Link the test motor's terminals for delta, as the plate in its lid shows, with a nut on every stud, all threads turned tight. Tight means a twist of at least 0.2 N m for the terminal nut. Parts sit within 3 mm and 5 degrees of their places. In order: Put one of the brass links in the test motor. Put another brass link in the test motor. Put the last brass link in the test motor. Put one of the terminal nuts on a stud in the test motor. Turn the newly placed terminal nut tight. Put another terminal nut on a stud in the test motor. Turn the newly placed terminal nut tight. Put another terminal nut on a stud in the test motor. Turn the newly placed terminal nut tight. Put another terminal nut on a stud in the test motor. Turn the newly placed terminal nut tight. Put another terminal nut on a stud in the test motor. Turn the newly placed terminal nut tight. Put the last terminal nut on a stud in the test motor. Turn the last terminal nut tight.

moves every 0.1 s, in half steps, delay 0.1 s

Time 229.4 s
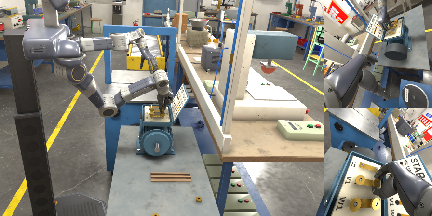C525 R508661591500600499516501599025t515526624i524566626m506566625r490540566l479539559e441645559 L481636685500600500433500574096t515512623i521394624m504394625r487393622l472396602e443583636

Rt500508499i500497499m500497499r500500499l500500499
Rt501516495i499492497m499494497r500500497l500500497
Rt502519494i499491497m499492496
R498498499500528500500r500500497
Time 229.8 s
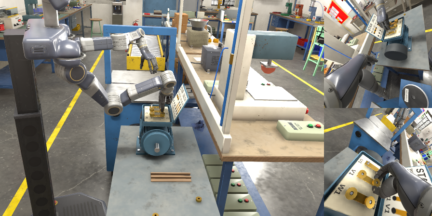C525 R509661590500600500496500600020t515529624i524564625m506564625r490540565l479539558e446643558 L481636685500600500433500574096t515512623i521394624m504394625r487393622l472396602e443583636

R497498501500574500500t503519494i499489497m500491497r500500497l501501498
R497498501500606500500i498489497l501501498e420534508
R496498500500618500500t503522493i498488497m500491497r500500497l501501498
R496498500498620499500t503521493i498489497r500501497l500500498
